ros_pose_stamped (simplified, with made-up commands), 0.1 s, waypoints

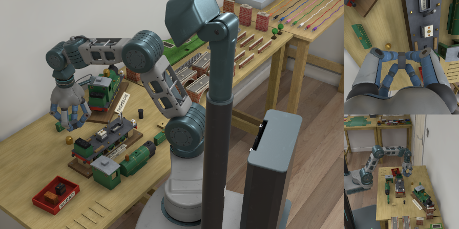R 538 -154 131, 1 0 -100, -28 96 -1, 30, tips 0 -24 157, 24 0 157, 0 25 156, -24 0 157. Base. Camera -258 888 1121, 30 -74 -60, -93 -38 -1
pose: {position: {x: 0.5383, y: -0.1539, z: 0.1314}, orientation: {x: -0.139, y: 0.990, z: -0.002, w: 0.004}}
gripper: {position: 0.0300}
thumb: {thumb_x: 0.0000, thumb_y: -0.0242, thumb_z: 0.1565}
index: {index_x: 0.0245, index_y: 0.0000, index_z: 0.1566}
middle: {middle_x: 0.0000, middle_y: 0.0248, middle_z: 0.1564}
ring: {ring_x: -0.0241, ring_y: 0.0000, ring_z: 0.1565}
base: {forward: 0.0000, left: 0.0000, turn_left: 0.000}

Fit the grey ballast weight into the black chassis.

pose: {position: {x: 0.4840, y: -0.2000, z: 0.1588}, orientation: {x: -0.199, y: 0.980, z: 0.000, w: -0.001}}
gripper: {position: 0.0151}
thumb: {thumb_x: 0.0000, thumb_y: -0.0183, thumb_z: 0.1540}
index: {index_x: 0.0144, index_y: 0.0000, index_z: 0.1519}
middle: {middle_x: 0.0000, middle_y: 0.0148, middle_z: 0.1517}
ring: {ring_x: -0.0139, ring_y: 0.0000, ring_z: 0.1518}
base: {forward: -0.0001, left: 0.0000, turn_left: 0.000}
